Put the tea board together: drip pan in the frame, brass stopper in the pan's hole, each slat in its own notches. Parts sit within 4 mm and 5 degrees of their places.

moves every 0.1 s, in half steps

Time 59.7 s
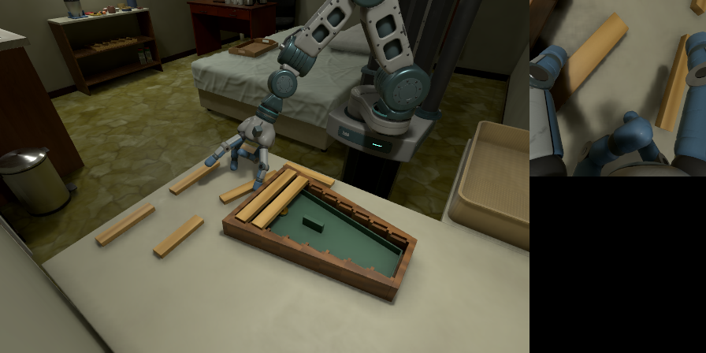C539 R476621410454583467442500581095t500411657i607500651m500524658r523500598e551512435

R476502532
R479500528
R485498521
R492490510
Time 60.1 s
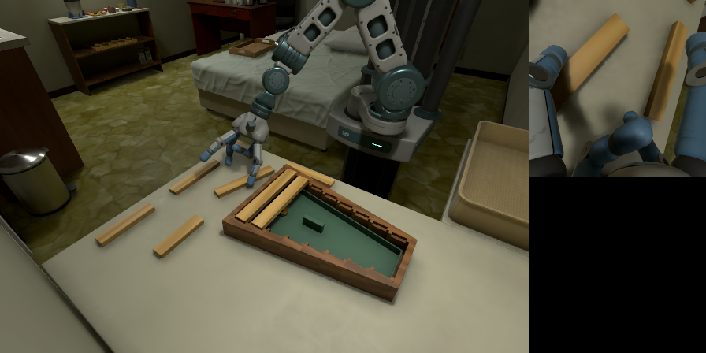C539 R472621416454583467442500581095t500411657i607500651m500524658r523500598e547512438

R498480502
R500476498
R502480498
hold
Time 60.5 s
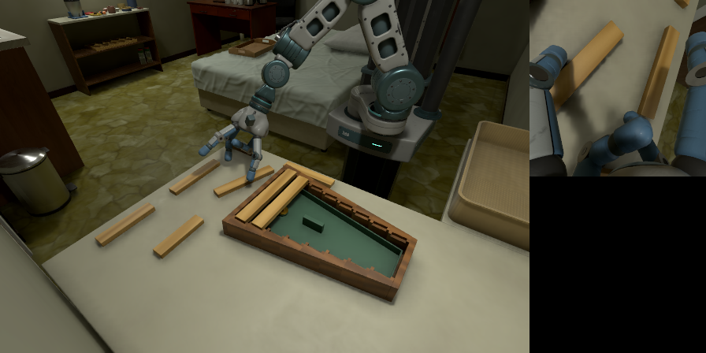C539 R472616415454583467442500581095t500411657i607500651m500524658r523500598e550511438

hold
hold
Rt500512502
R500498500t500526505
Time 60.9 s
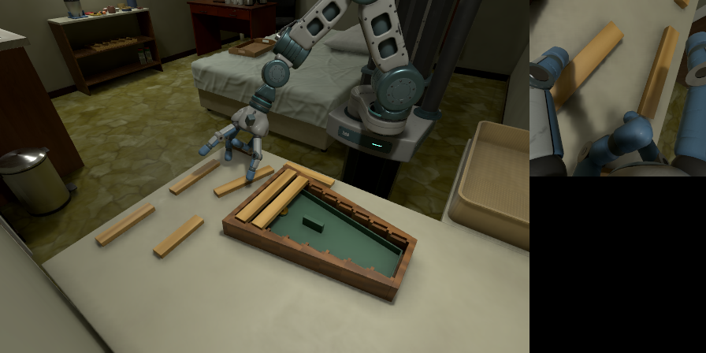C539 R472616415454583467442500581089t500417658i607500651m500524658r523500598e550511438

Rt500526504
Rt500526502
Rt500526499
Rt500525498
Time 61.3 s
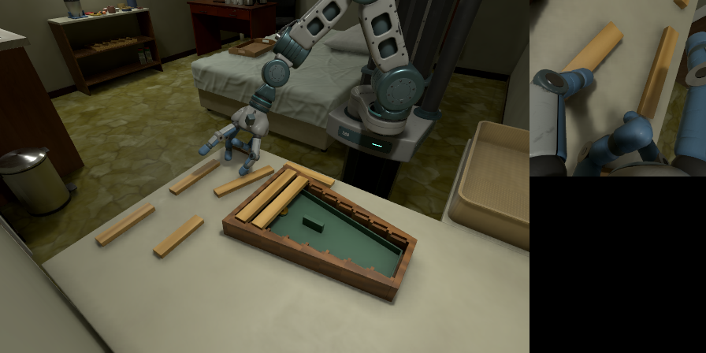C539 R472616415454583467442500581054t500451661i607500651m500524658r523500598e550511438

Rt500522497
Rt500519497
Rt500514497
hold
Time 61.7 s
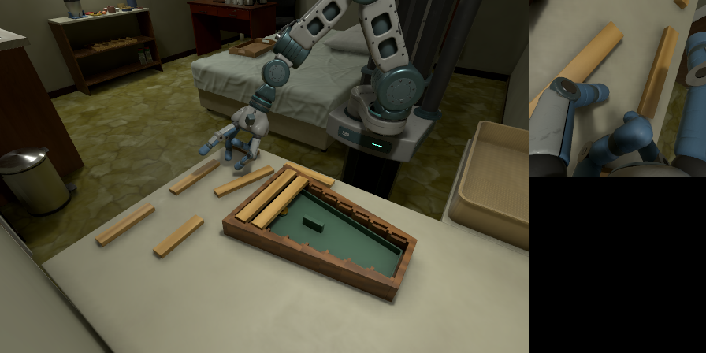C539 R472616415454583467442500581032t500473658i607500651m500524658r523500598e550511438

Rt500504499
hold
R501500496
R509500486
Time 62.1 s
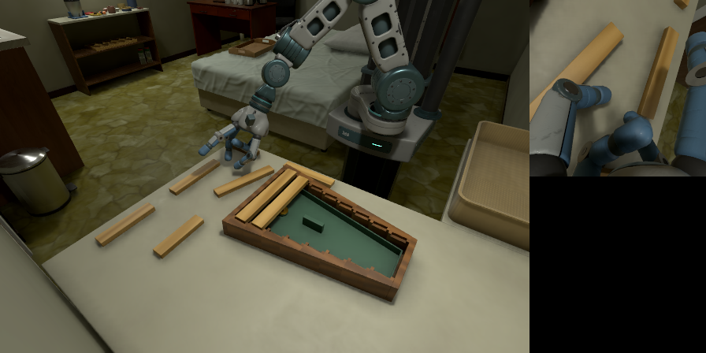C539 R472616415454583467442500581029t500476657i607500651m500524658r523500598e550511438

R520500474
R532498456
R539500445
R536510451
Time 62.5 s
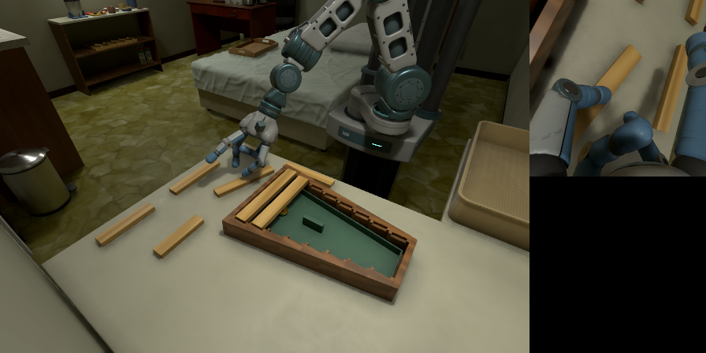C539 R479616405454583467441500581029t500476657i607500651m500524658r523500598e556509434

R526522465
R512526482500500498500e500510492
R505522495
R502512500
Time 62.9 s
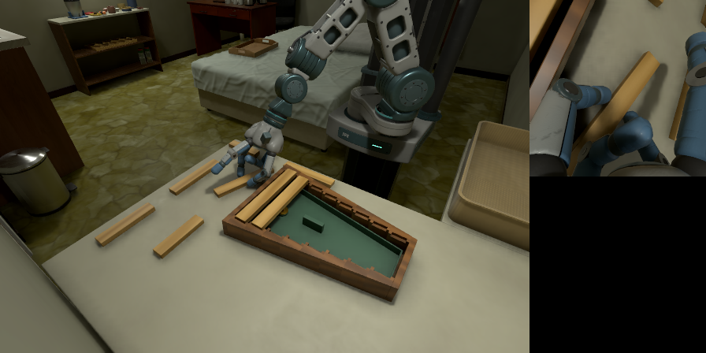C539 R482621402455583467442500581030t500476657i607500651m500524658r523500598e556511432

R500504500
R500502500
hold
hold
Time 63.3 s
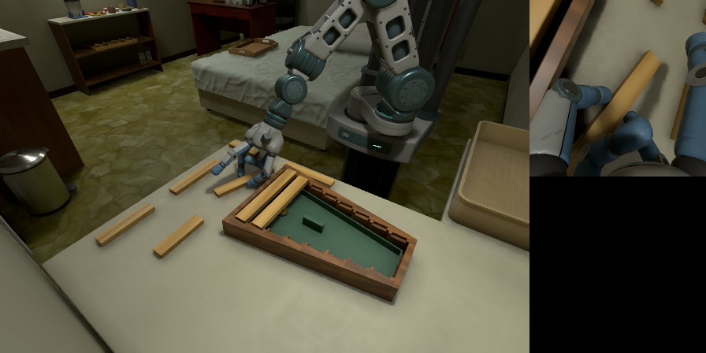C539 R482622402455583467442500581030t500476657i607500651m500524658r523500598e555512432

hold
R500498500
hold
hold
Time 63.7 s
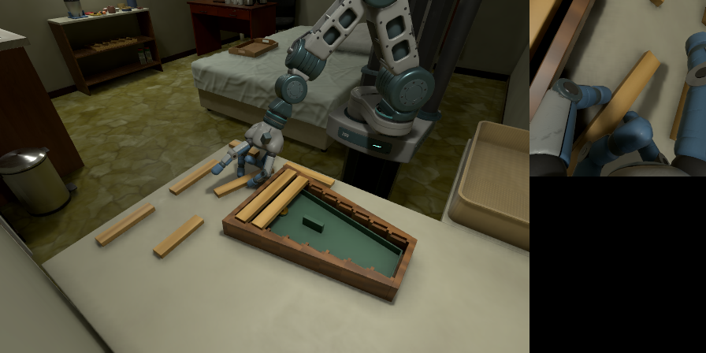C539 R482621402455583467442500581030t500476657i607500651m500524658r523500598e555512432

hold
hold
R500502498
hold
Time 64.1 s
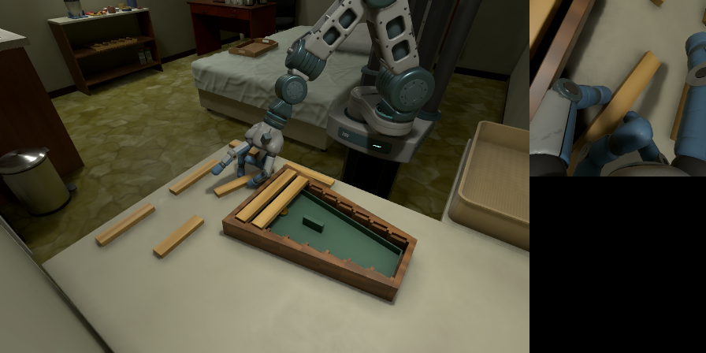C539 R482622402455583467442500581030t500476657i607500651m500524658r523500598e555512432

hold
hold
Rt500502500m500494500
hold
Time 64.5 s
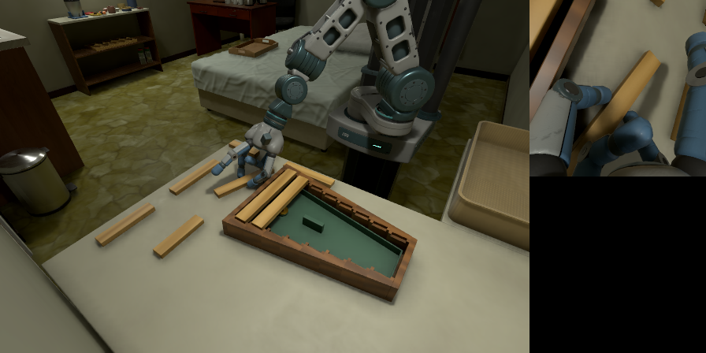C539 R482622402455583467442500581027t500477657i607500651m500523658r523500598e555512431

Rm500494500
Rt500502500m500494500
R500500500t500503500m500493499
Rt500504500m500492499
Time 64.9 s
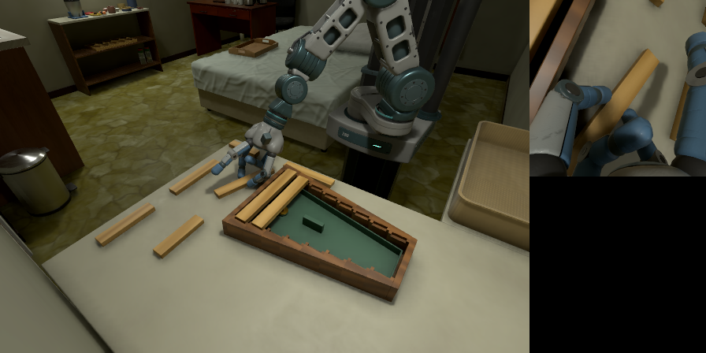C539 R482621402455583467442500581025t500476658i607500651m500520659r523500598e555512432

Rt500506499m500490497
Rt500507498m500489495
Rt500508496m500492496
Rt500509495m500495497
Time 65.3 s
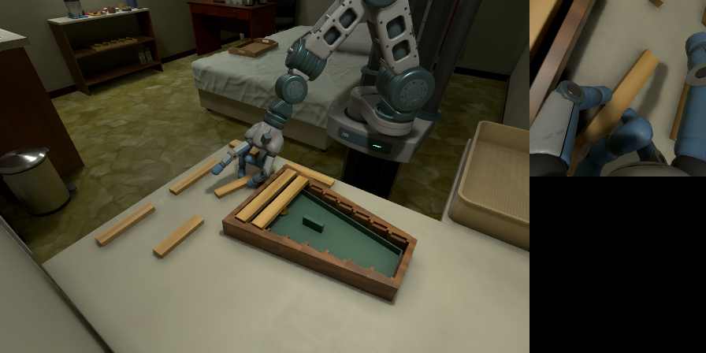C539 R482621402455583467442500581023t500477658i607500651m500520659r523500598e555512432

Rt500509493m500496497
Rm500496497
R500498502
R500480500502500500500
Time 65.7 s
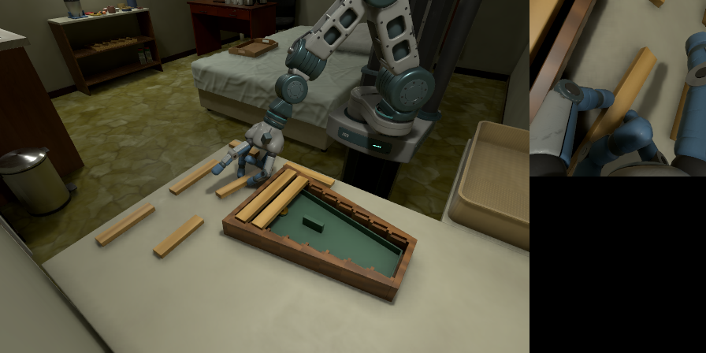C539 R482621402455583468442500581024t500481654i607500651m500524660r523500598e556511432

R503458497502498502500
R514434485503492503500t500495505m500489496
R525420471507488506500t500496505m500487495
R542432450509484506500m500486494
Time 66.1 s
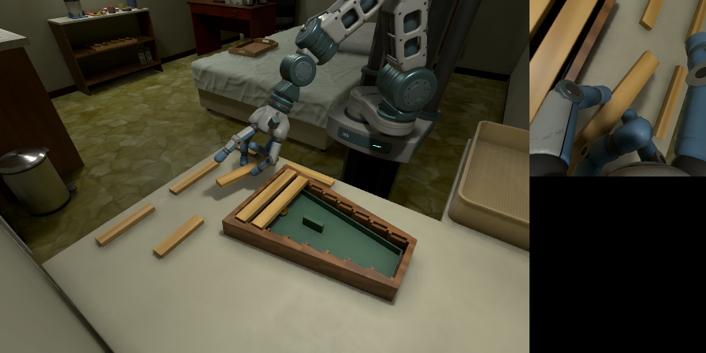C539 R486607397454583468437495577025t500475659i607500651m500519658r523500598e567507431

R560456436507484506500t500499503m500487494
R566478427507486506500t500503500m500489494
R571492422507486506500t500508497m500491496
R571502420507484506500t500503497m500507503
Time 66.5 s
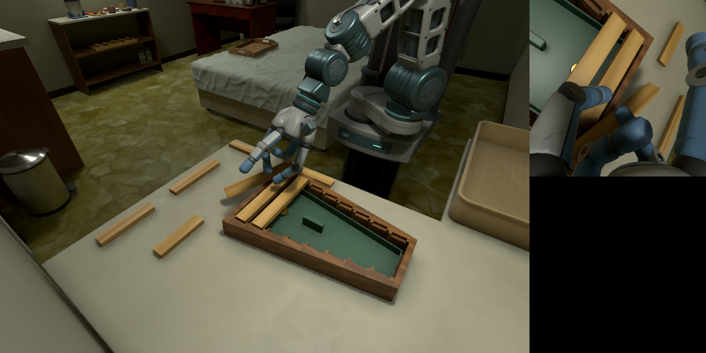C539 R500603381455583467428488569011t500479659i607500651m500508653r523500598e580505429

R571504424506484508500t500501498
R563508430506486508500
R554516441505488505500m500504502
R536524459503492503500
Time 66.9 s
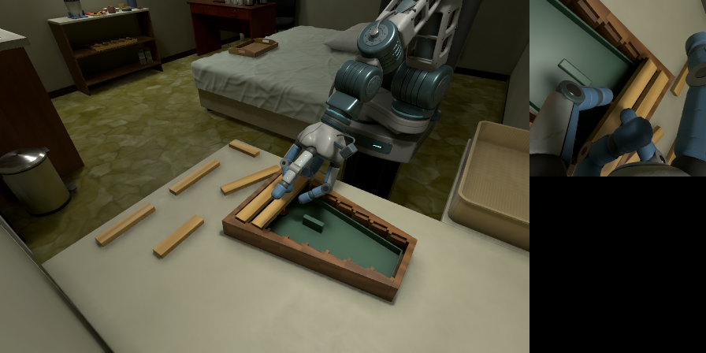C539 R513605367454582466423482561021t500478658i607500651m500518657r523500598e586506425

R519526480502494502500
R508516494
hold
R500500500
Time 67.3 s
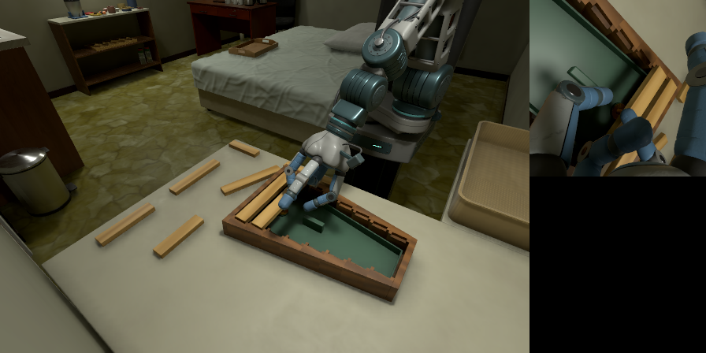C539 R515608365454582465422481559021t500478658i607500651m500518658r523500598e585507423

hold
Rt500498500m500506500
hold
hold
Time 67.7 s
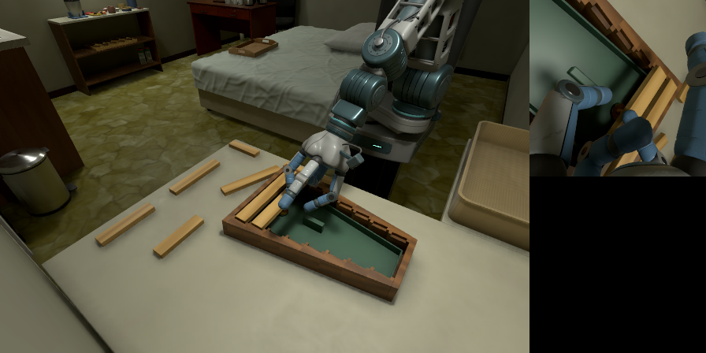C539 R515608365454582465422481559027t500477658i607500651m500522658r523500598e585507423

hold
hold
hold
hold
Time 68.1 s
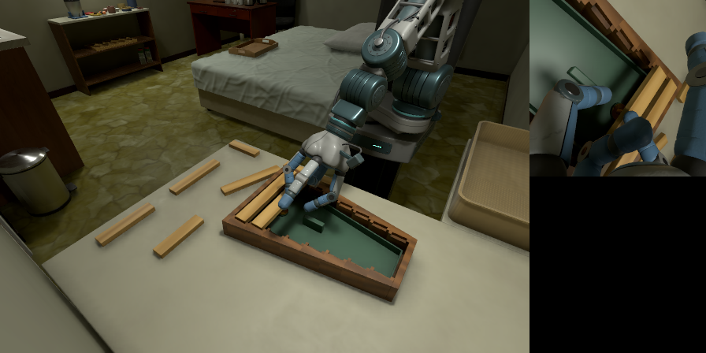C539 R515608365454582465422481559029t500476658i607500651m500524658r523500598e585507423

hold
hold
hold
R497482503500502498500
